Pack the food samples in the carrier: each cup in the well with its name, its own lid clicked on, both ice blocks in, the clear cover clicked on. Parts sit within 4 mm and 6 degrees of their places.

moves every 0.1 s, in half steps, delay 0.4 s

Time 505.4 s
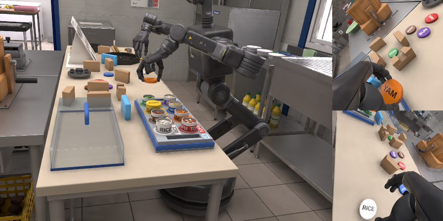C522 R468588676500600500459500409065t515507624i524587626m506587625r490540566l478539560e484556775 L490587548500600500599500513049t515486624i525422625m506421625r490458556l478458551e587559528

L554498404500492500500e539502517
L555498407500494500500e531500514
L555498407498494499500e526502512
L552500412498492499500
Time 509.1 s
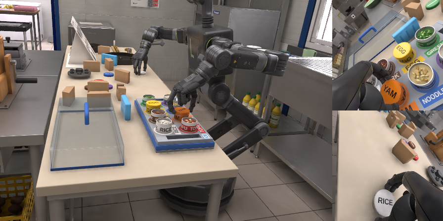C522 R468613676500600500459501409065t515507625i524587626m506587625r490540566l478539560e485566777 L521597494500600500596500527049t515486624i524422625m506422625r490457556l478458551e611557537

Rt500505500i500497500m501495500 L499502502t502478497i499510499m500511498
L499506502t499500500i500501500m500501500
R501502503i500496500m500495500 L499506502t500501500i500499500m500499500
Rt499504500i500496500m500495500 L498496504t500501500i500498500m500498500
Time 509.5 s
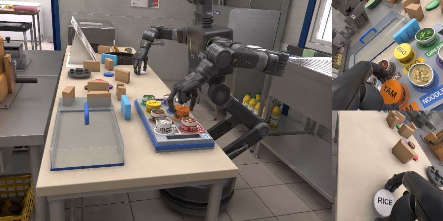C522 R468613676500600500459500409065t515507624i524587626m506587625r490540566l478539560e485566777 L521596494500600500596500527049t515486624i524422625m506422625r490457556l478458551e611557537

Rt499504500i500496500m500495500 L495474509i500497500m500498500e496508498
Rt500499500i500496500m500500501e499492502 L488454518500502500500t500501500i500497500m500497500
Rt500499500i500495500m500501500 L466450541500504500500t500507499i500492500m500492500r500501502l500502503
Ri500495500 L445458563500506500500t500506500i499493500m500493500r500502506l500501503
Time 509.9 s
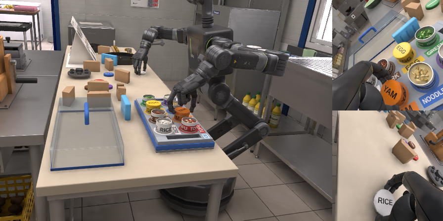C522 R468613676500600500459500409056t516511625i524583626m506582625r490540566l478539560e485566777 L521598494500600500596500527054t514489625i525421625m506420626r490457556l478458551e611557537

Rt501515498i499495499m500493498r500500499l500501499 L432474579498506499500t501503500i499497500m500497500r500501505l501502506
Rt502531494i498488498m499485496r500500497l501500497 L429488584500506500500r500501503l501500504
Rt504542488i498482496m499481494l501501497 L427496588500506500500t500499500r500500502l500500503
R500496500t503539489i498480496r500500497 L426498590500506500500t500499500r500500502l500500502
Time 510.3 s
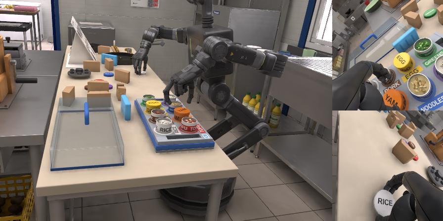C522 R468613676500600500459500409055t515510625i524579626m506581625r490540566l478539560e485565777 L516590500500600500597500525063t514493624i525415625m506414626r490458557l478459552e609558536

R499478502t503540488i498478495m500479494r500500497l501501498 L427498588500506500500r500500502
R499458502l500500498 L426498590502506501500r500500502
R499436502r500500497l500500498 L427498588502506501500r500500502l500500501
R502420501 L427498588500506500500
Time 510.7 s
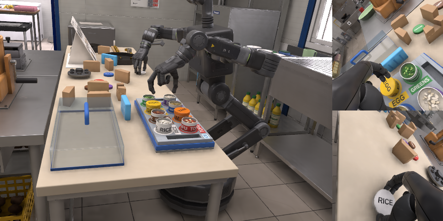C522 R468613676500600500459500409050t515514624i524579625m506579625r490540563l479539557e485565777 L501588517500600499598500521066t515494624i524413625m506413626r490459562l478460557e601558533

R502416501t503541488r500501497l500501498 L428498586500506500500r500501501l500501501e415502488
R502424501498500499500 L427498588500506500500r500501501
R499442502 L428496586499506502500l501501501
R499456502i498479496r500501498l500501498 L430498587499506502500l501500500
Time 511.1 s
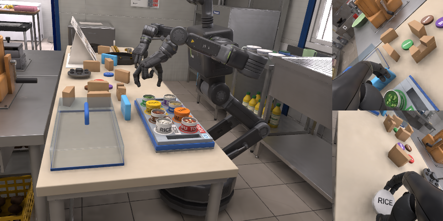C522 R468603676500600500459500409049t515514624i524579625m506578625r490540560l479540554e485562776 L486588535500600500599500517065t515494624i524413625m506413626r490459565l478460559e587559528

R502476501 L430498587500506500500
L430498587500506500500e401496519
Rr499501499 L430496587499506502500e402490526
L431496585499506502500
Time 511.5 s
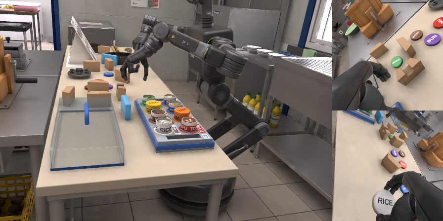C522 R468589676501600500459500409049t515514624i524578625m506578625r490541558l478541553e484557776 L470588553500600499599500512065t515494624i524413625m506413626r490460566l479461560e567560527

L431498585502506501500
L428498586502506501500
L428498586499506502500
L430498587499506502500
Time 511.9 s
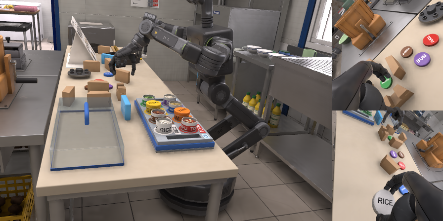C522 R468587676501600500459500409049t515514624i524579625m506578625r490542556l478542551e484556775 L455587571500600499600500508065t515494624i524413625m506413626r490460566l479461560e546559531

L431498585499506502500e421490562
L431496585502506501500e425488566
L433496582501506503500e431490569
L438498576501506503500
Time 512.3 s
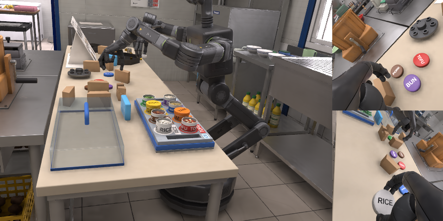C522 R468587676501600500459500409049t515514624i524579625m506578625r490542556l478542551e484556775 L440588589500600499600500504065t515494624i524413625m506413626r490460566l479461560e526559541

L451498560499504502500
L465496543
L481496522
hold
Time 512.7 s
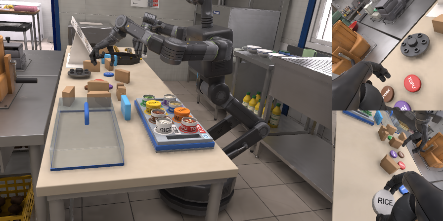C522 R468588676501600500459500409049t515514624i524579625m506578625r490542556l478542551e484556775 L425588606500600500600500499065t515494624i524413625m506413626r490460566l479461560e510557554

L504498497502502501500
hold
hold
hold
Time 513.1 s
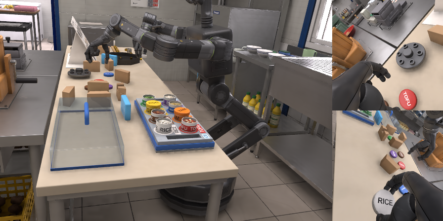C522 R468587676501600499459500409049t515514624i524579625m506578625r490542556l478542551e484556775 L418587614500600499600500498065t515494624i524413625m506413626r490460566l479461560e503556564

hold
R504496497 L505498496
hold
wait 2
L503516499
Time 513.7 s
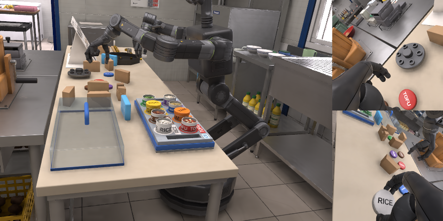C522 R468587676501600499459500409049t515514624i524579625m506578625r490542556l478542551e484556775 L419588614500600500600500497065t515494624i524413625m506413626r490460566l479461560e503556564

L504538497
L504562497500498500500
L502576496
L503578499e505536496
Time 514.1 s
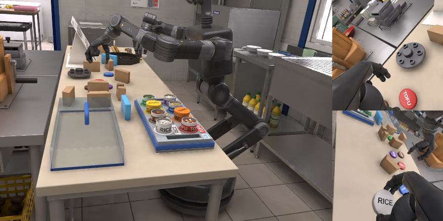C522 R468587676501600499459500409049t515514624i524579625m506578625r490542556l478542551e483556775 L419588614500600500600500497065t515494624i524413625m506413626r490460566l479461560e503556564

L503570499
L503554499
L504540497
L503518499
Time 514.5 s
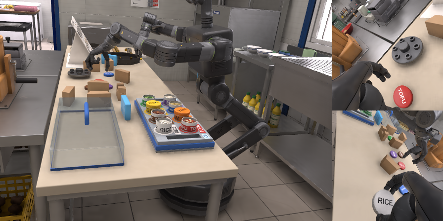C522 R468587676501600499459500409049t515514624i524579625m506578625r490542556l478542551e483556775 L419599614500600500600500498065t515494624i524413625m506413626r490460566l479461560e504563563

L503506499
hold
hold
Lt500495500i500505500m500505500
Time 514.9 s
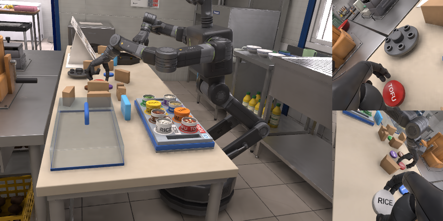C522 R468587676501600499459500409049t515514624i524579625m506578625r490542556l478542551e483556775 L419612614500600500600500498065t515494624i524413625m506413626r490460566l479461559e504568562

L503500499
Lt500495500i500505500m500505500
Lt500496500i500505500m500505500
Lt500496500i500505500m500506500
Lt500501500i500505500m500501500
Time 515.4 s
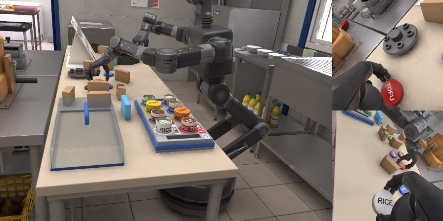C522 R468587676501600499459500409049t515514624i524579625m506578625r490542556l478542551e483556775 L419613614500600500600500498061t515491624i524416625m506416626r490460566l479461560e505569562

Lt501486498i499506499m500506498r500500499l500500499
Lt502470494i499512498m500513496r500500497l500500497
Lt503458488i498518496m500518494
Lt503460489r500500497l501500497
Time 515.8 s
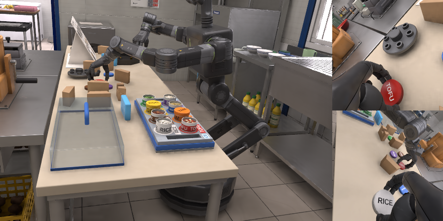C522 R468587676501600499459500409049t515514624i524579625m506578625r490542556l478542551e483556775 L419613614500600500600500498053t515489625i524421625m506421626r490460566l479461559e505569562

Lt503459488i498521496m499521494r500500497l501499498
L501492498l501499498
L501472498r500500497l500500498
L503446499
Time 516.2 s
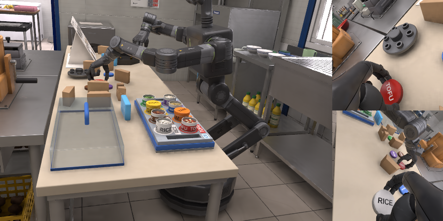C522 R468587676501600499459500409049t515514624i524579625m506578625r490542556l478542551e483556775 L419613614500600500600500498050t516486624i524422625m506421625r490460563l479461557e505569562

L505418498r500499497l500500498
L511404497e498450499
L537408486500494500500e513450480
R500498496500502500500 L566424474500490500500r499499499l500499499e531462460
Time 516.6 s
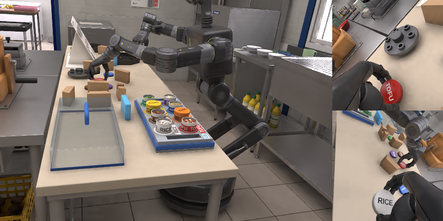C522 R468587676501600499459500409049t515514624i524579625m506578625r490542556l478542551e483556775 L419610614500600500600500498049t516486624i524422625m505422625r490460560l479460554e504568562

R490498476500510500500 L588454464500488500500e546480445
R479498455501520503500 L600476459500488500500e556492439
R469498435501530503500 L606494455501486498500r500499499l500499499e564500437
R463496425500534500500 L606498455501486498500e569498440
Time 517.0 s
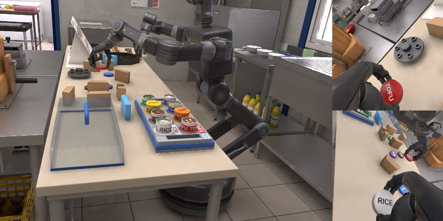C522 R468587676501600499459500409049t515514624i524579625m506578625r490542556l478542551e483556775 L424592612500600499600500501049t516486624i524422625m505422625r490459558l479460553e505559560

R461498422500536500500 L607498458501486498500e571498445
R461498422501538503500 L609498459501486498500
R462498423501538503500e456478401 L606500460501488498500
R462496423499536502500 L604500459499488497500
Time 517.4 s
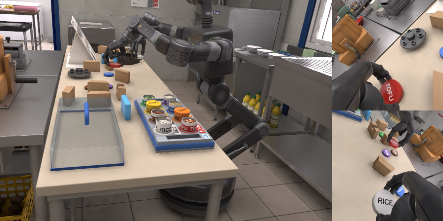C522 R463587666500600500445500416049t515514624i524579625m506578625r490542556l478542551e476555767 L444587604499600500600501510049t516486624i524422625m505422625r490458557l478459552e517557548

R460496423499536502500 L601498461499488497500
R460498423499536502500 L592498466501488498500
R461498424501536503500 L573500474501490498500
R463498430502534501500 L553500481501494498500
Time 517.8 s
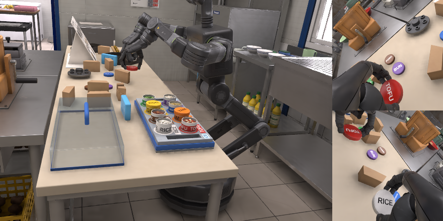C522 R454587650500600500425500434049t515514624i524579625m506578625r490542556l478542551e465551747 L466587595499600500598501519049t516486624i524422625m505422625r490458556l478458551e533557537

R468498442500530500500 L530500491
R477498458499522502500 L512498499
R488498480499512502500 Lt502459488r500499499
Re501494489
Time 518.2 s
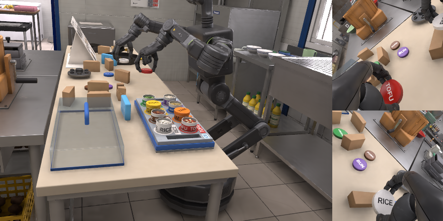C522 R446587633500600501410500456049t515514624i524578625m506578625r490542556l478542551e460548726 L483587588499600500596501527049t516486624i524422625m505422625r490458556l478458551e548557530

L501498503
R501496503499500502500m500481495r500501500
R502498501
hold
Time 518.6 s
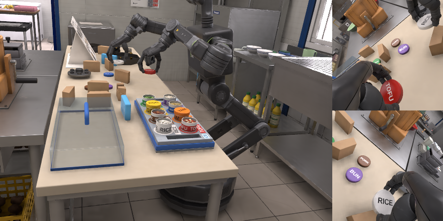C522 R442587625500600501405500468049t515514624i524578625m506578625r490542556l478542551e460547713 L485587587500600500596500527049t515486624i524422625m505422625r490458556l478458551e552557529

hold
hold
R502498505 L502498505
hold
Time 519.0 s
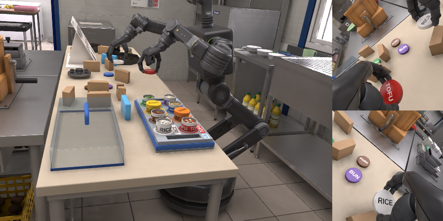C522 R442587625499600500405500468049t514514624i524579625m506578625r490543556l478542551e460546713 L485587587500600500596500527049t514486624i524422625m505421625r490457556l478458551e552557529

R500498504
L501496503
hold
hold
L501498503 B500502500
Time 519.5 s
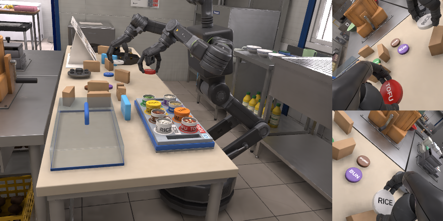C522 R442587626499600500405500468049t514514624i524579625m506578625r490543556l478542551e460546713 L485587588500600500596500527049t514486624i524422625m505421625r490457556l478458551e551557529

B501507503
B502514506
B502522509
B502529512
B503536515
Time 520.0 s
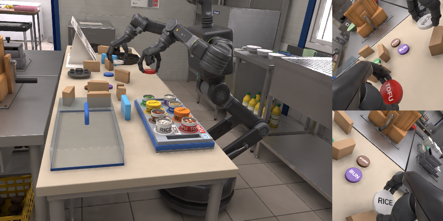C522 R442587625499600500405500468049t514514624i524579625m506578625r490543556l478542551e460547713 L485587587500600500596500527049t514486624i524422625m505421625r490457556l478458551e551557529

B504542517
B505548519
B505553521
B505556523
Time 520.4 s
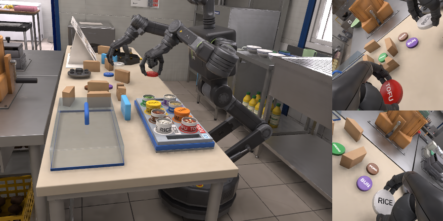C522 R445587611500600500406500465049t514514624i524579625m506578625r490543556l478542551e460547701 L490587574500600500595500530049t514486624i524422625m505421625r490457556l478458551e557557520

B505559524
R503496504 B505562526
B505563526
B505564526
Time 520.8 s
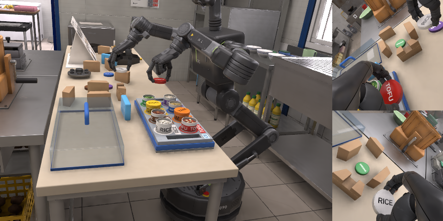C522 R453588582500600500409500460049t514514624i524579625m506578625r490543556l478542551e463547674 L500587548500600500593500536049t514486624i524422625m505421625r490457556l478458551e569557499

Lt504459487m501521494 B506565526
B506564526
B505561525
B505558524
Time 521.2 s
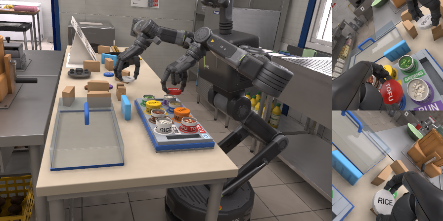C522 R466587546499600500412500452049t514514624i524579625m506578625r490543556l478542551e468546639 L515587515500600500590500543049t514486624i524422625m505421625r490457556l478458551e588557473

B505555523
B504550521
B504545518
Lt505459488i497521495 B504539515
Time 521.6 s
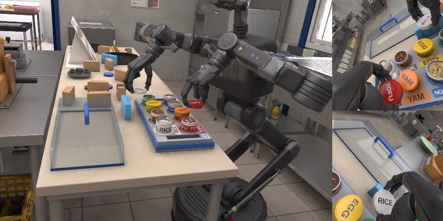C522 R482588510499600500416500446049t514514624i524579625m506578625r490543556l478542551e476546603 L533587484500600501586500550049t514486624i524422625m507421625r490457556l478458551e609557447

L500496504498498499500 B503532513
B502525511
L499496506 B502519508
B501512505
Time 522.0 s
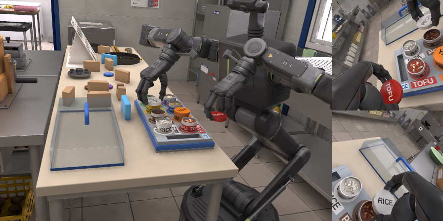C522 R496587484499600500420500441049t514514624i524579625m506578625r490543556l478542551e485547576 L549587461500600500583500555049t515486624i524422625m507421625r490457556l478458551e628557428

hold
hold
hold
hold
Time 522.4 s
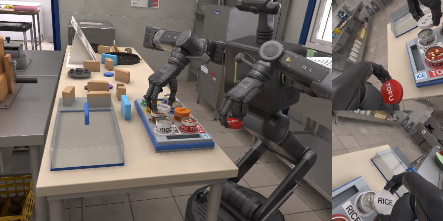C522 R503587472499600500421500438049t514514624i524579625m506578625r490543556l478542551e491547561 L557587450500600500581500559049t516486624i524422625m507421625r490457556l478458551e637557418

hold
R511506488 L502498501
R516510479
R513508484
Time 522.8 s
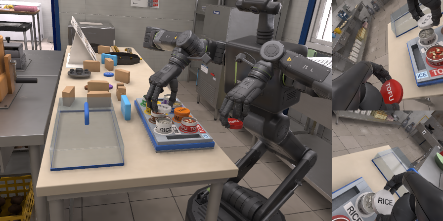C522 R503587472499600500421500438049t514514624i524579625m506578625r490543556l478542551e491547560 L557587450500600500581500559049t516486624i524422625m507421625r490457556l478458551e638557418

R505502496
Rt505541487m500480494
hold
hold
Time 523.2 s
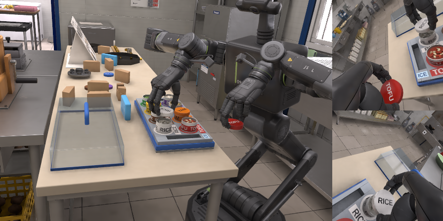C522 R506589468499600500422500438049t514514624i524579625m506578625r490543556l478542551e492547557 L558587450500600500581500559049t516486624i524422625m507421625r490457556l478458551e639557418

R500512504
R499528506
R499536506
R499534506
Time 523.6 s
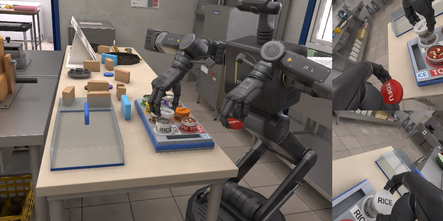C522 R506589468499600500421500438049t515514624i524579625m507578625r490543556l478542551e493547556 L557587450500600500581500559049t516486624i524422625m507421625r490457556l478458551e639557418

R500528504
R501524503
R501518503
R501522503501500498500
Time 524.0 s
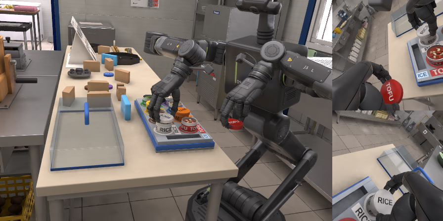C522 R505595468499600500422500438049t515514624i524579625m507578625r490543556l478542551e492550556 L557587450500600500581500559049t516486624i524422625m507421625r490457556l478458551e639557418

hold
R501516503
R501500503e501492498
R501484503
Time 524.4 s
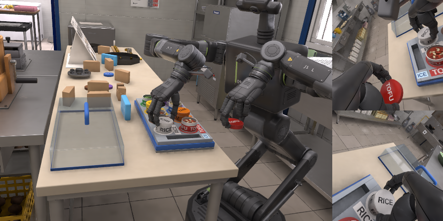C522 R505598468499600499421499438049t515514624i524579625m507578625r490543556l478542551e492553557 L558587450500600500581500559049t516486624i524422625m507421625r490457556l478458551e639557418

R501484503
R503486504
Rt503540488
hold
